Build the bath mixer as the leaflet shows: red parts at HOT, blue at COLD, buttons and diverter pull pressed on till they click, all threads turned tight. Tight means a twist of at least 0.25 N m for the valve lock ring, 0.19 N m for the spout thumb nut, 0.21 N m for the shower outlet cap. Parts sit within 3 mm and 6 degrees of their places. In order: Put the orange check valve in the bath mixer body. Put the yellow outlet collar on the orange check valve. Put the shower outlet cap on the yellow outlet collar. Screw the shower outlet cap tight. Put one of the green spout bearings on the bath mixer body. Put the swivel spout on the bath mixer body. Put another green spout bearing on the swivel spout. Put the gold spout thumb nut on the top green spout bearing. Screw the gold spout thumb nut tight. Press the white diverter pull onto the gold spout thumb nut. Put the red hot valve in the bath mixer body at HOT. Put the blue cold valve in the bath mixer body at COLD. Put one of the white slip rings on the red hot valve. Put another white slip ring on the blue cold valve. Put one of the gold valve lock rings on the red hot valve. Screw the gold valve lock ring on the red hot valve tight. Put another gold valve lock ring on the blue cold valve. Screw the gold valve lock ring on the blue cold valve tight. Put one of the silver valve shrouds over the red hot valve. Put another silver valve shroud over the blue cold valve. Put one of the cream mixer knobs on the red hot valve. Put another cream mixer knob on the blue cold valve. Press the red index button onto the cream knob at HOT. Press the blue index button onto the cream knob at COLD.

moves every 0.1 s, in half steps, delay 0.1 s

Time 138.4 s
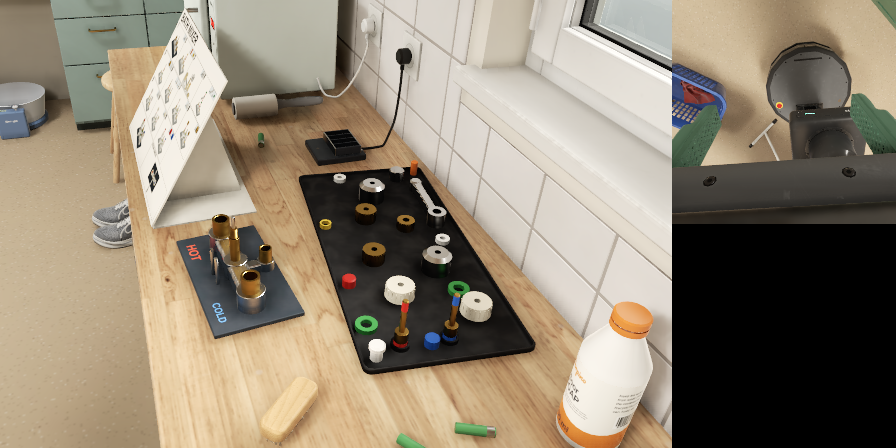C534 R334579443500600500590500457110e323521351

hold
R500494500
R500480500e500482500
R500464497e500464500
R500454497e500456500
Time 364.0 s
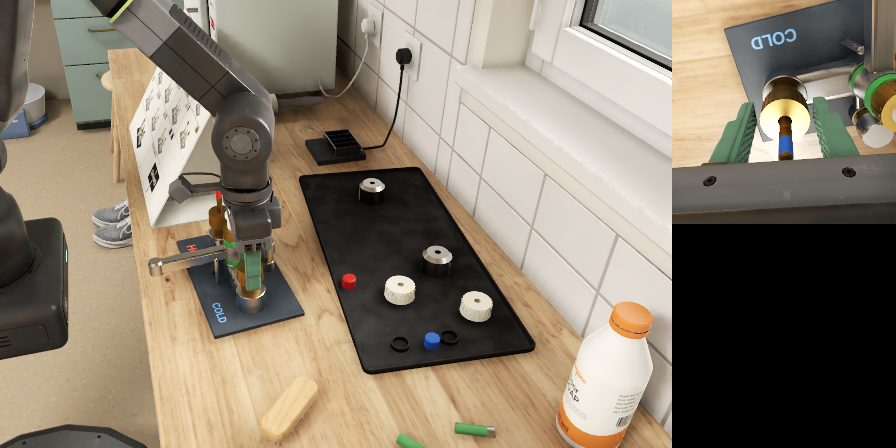C534 R473651435500600500468500595047e418519449

R498498502500396500500
R498498502500392500500
R498500500500392500500
R498500500500392500500
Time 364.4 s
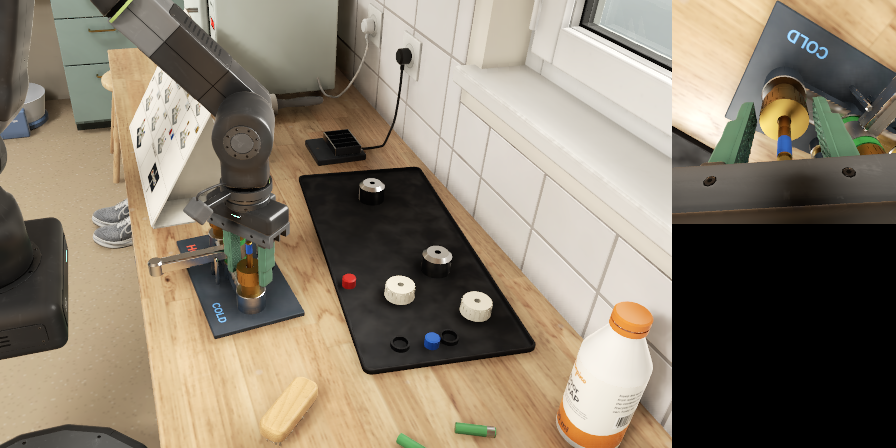C534 R473651435500600500407500536047e418519449

R498498500500392500500
R498498502500390500500
R498498502500392500500
R498500500500392500500
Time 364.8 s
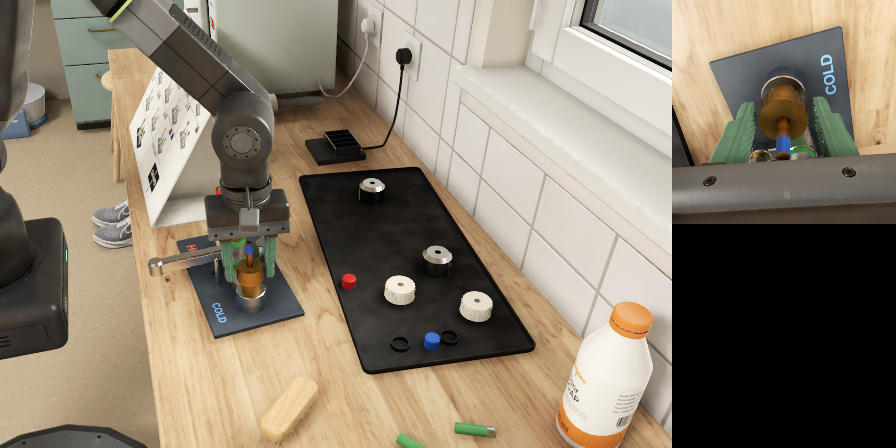C534 R473651435500600500406500465047e418519449

R498500500500392500500
R498498500500392500500
R498498500500392500500
R498498500500392500500
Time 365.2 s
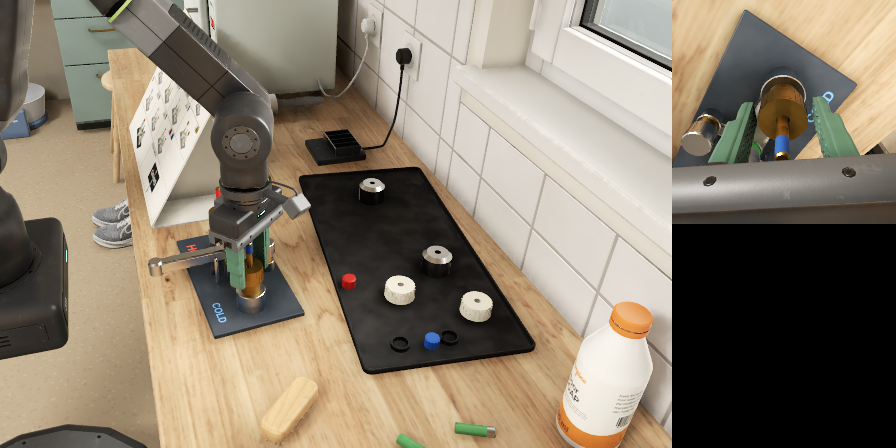C534 R473651435500600500461500408047e418519449

R500500502500392500500
R500500502500392500500
R498500500500392500500
R498498500500392500500
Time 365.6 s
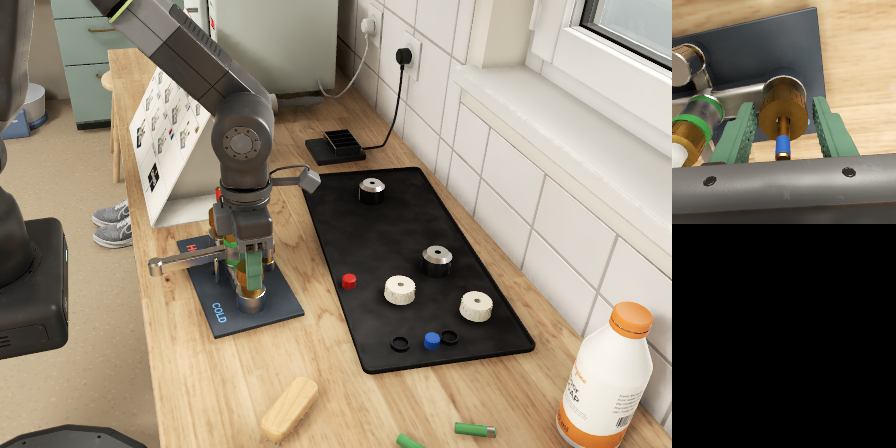C534 R473651435500600500540500408047e418519449

R498498500500392500500
R498498502500392500500
R498498502500392500500
R498498500500398500500
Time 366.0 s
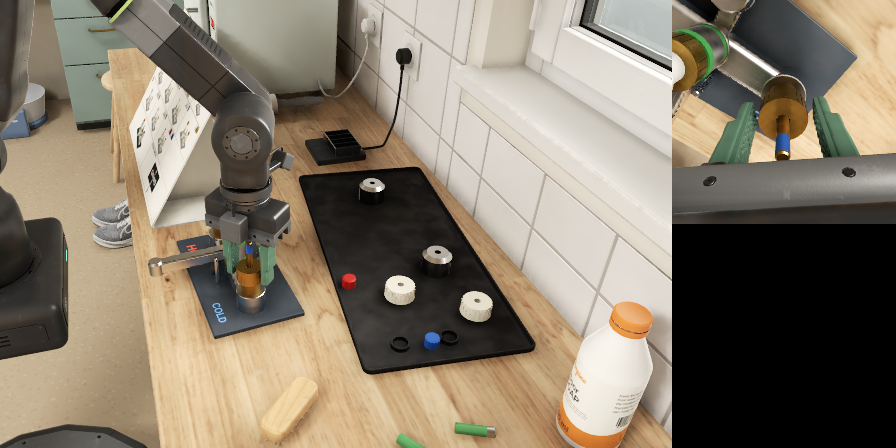C534 R473651435500600500594500467047e418519449

R498500500500436500500
R496500499500478500500
hold
R498498502500500500460
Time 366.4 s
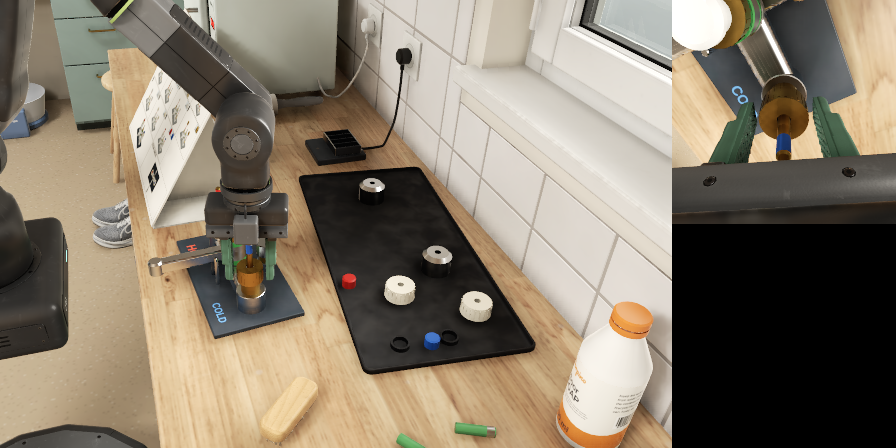C534 R473651435500600500600500505047e418519449

R498498502500500500460
R498500500500500498460
R498500500500500498460
R498500500500500500490
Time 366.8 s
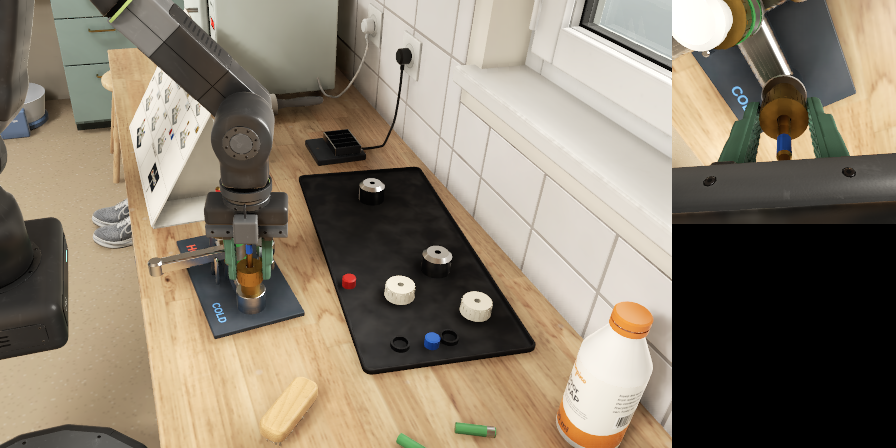C534 R473651435500600500600500505037e418519449

R498500500500500500490
R498500500500500500490
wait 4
R498500500500546500500
R498500500500592500500
R498500500500608500500
R498498500500608500500
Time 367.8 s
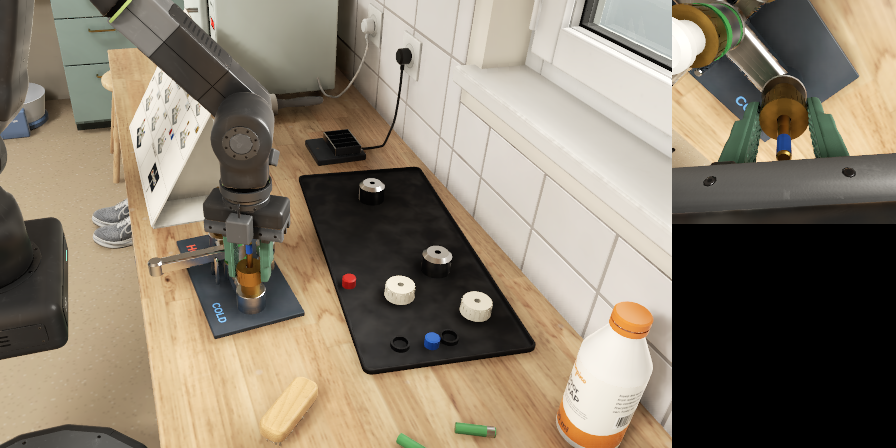C534 R473651435500600500596500472037e418519449

R498498500500608500500
R498498500500608500500
R498498500500608500500
R498498500500608500500
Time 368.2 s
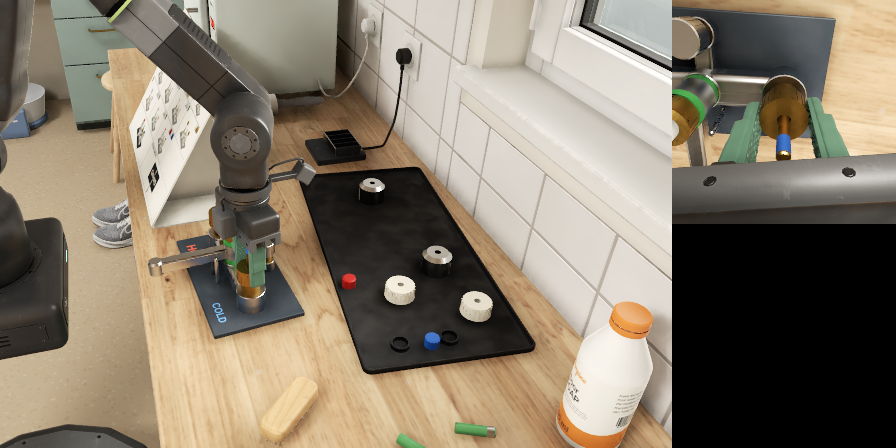C534 R473651435500600500545500411037e418519449

R498498500500608500500
R498498500500608500500
R498498500500610500500
R498498500500610500500
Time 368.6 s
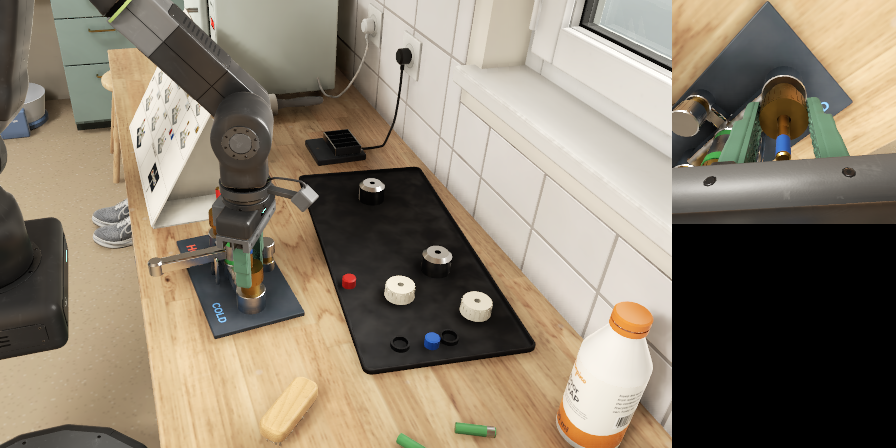C534 R473651435500600500466500406037e418519449

R498498500500608500500
R498498498500608500500
R498498498500608500500
R498498498500608500500
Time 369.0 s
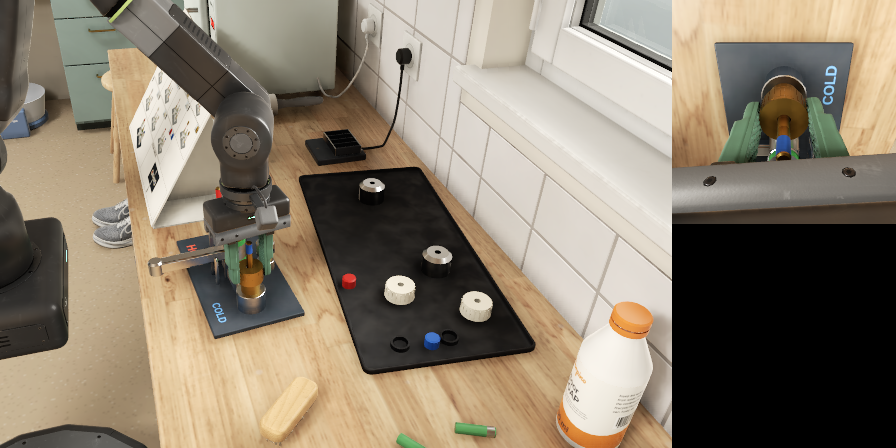C534 R473651435500600500405500470037e418519449

R498498500500608500500
R498498500500608500500
R498498500500610500500
R498498500500610500500
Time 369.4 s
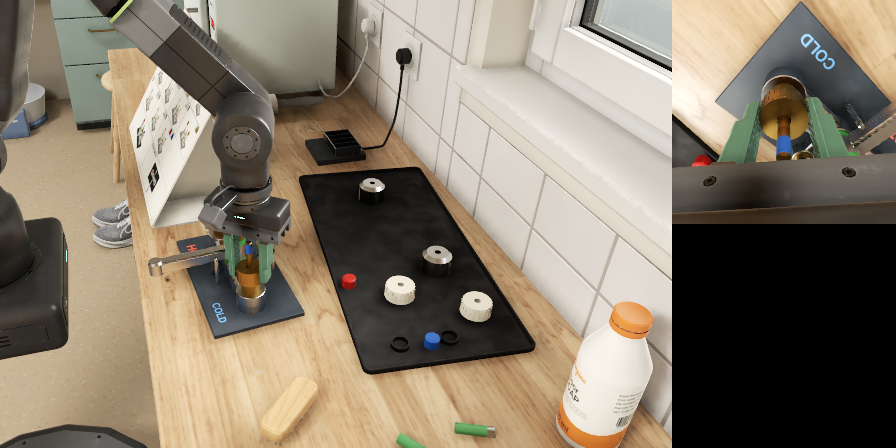C534 R473651435500600500408500540037e418519449

R498498500500608500500
R498498500500600500510
R498498500500564500500
hold
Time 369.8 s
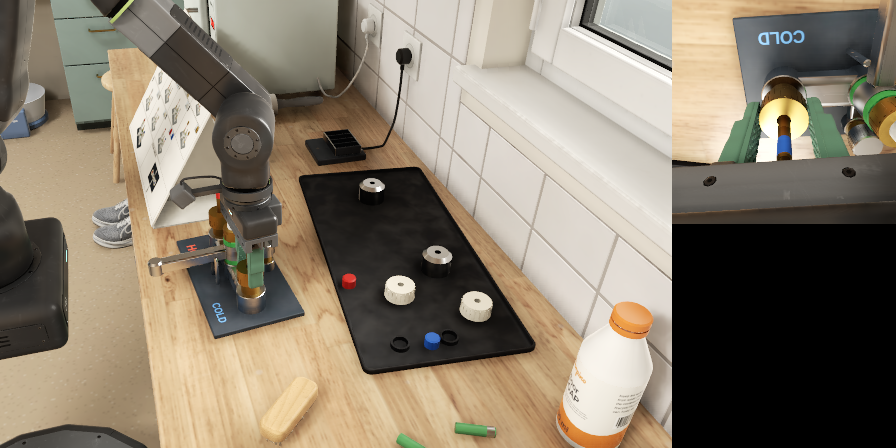C534 R473651435500600500465500594037e418519449

hold
R496498499500492500500
R496498499500454500500
R498498500500414500500
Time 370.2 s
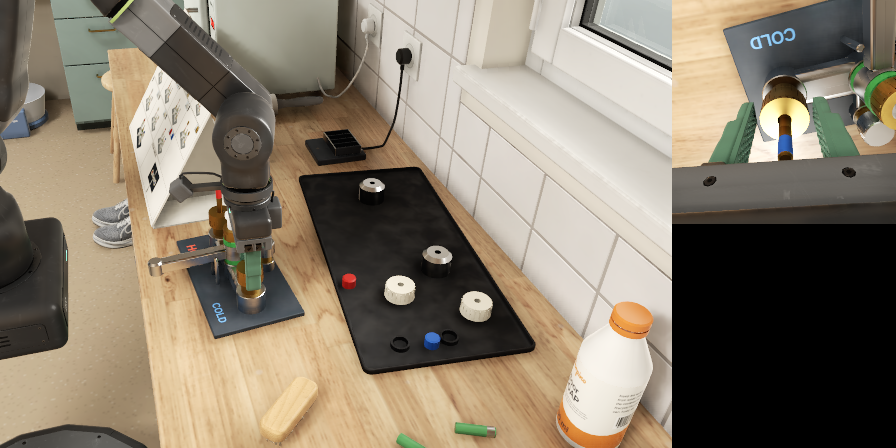C534 R473651435500600500472500596047e418519449

R498498500500396500500
R498500502500392500500
R498500502500392500500
R498498500500392500500
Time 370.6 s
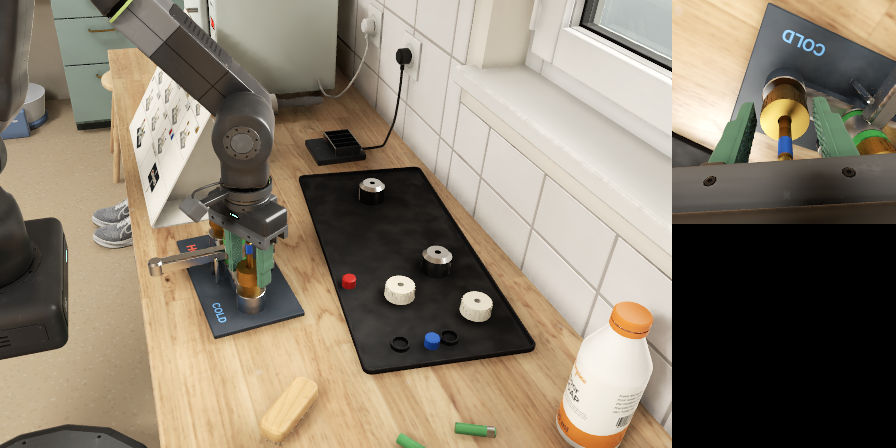C534 R473651435500600500411500545047e418519449

R498498500500392500500
R498498500500392500500
R498500502500392500500
R498500500502392500500
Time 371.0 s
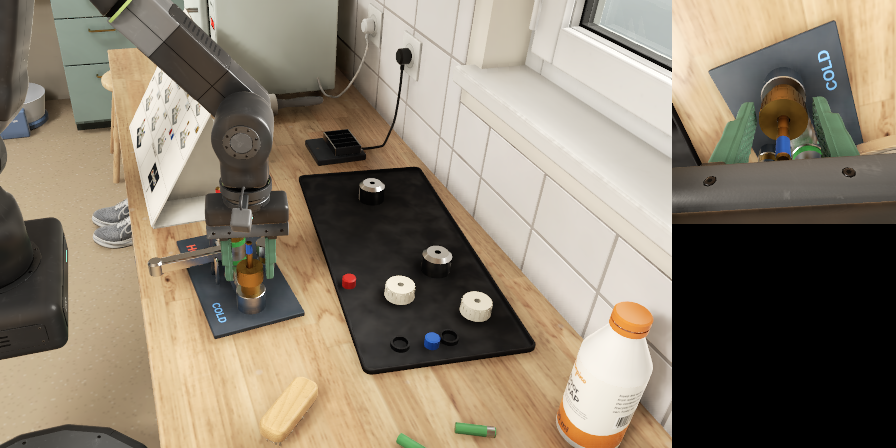C534 R473651435500600499403500476047e418519449

R498498500500390500500
R500498500500392500500
R498498502500392500500
R498500500500392500500
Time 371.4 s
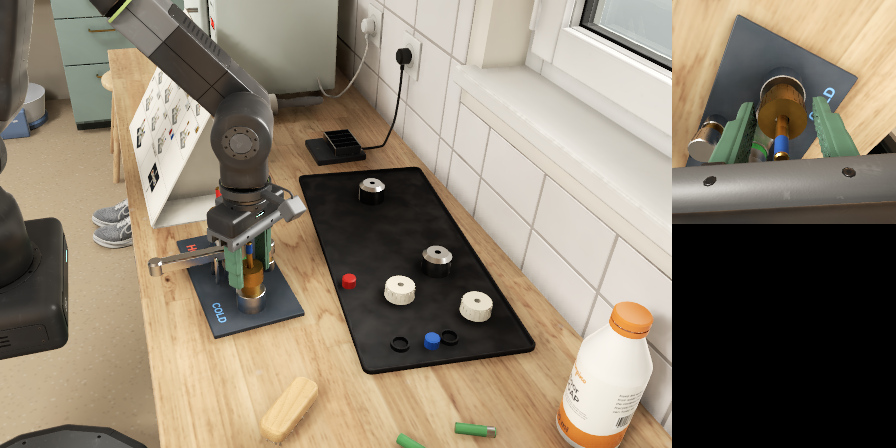C534 R473651435500600500452500412047e418519449

R498498500500392500500
R498498502500392500500
R498498502500392500500
R498500500500392500500
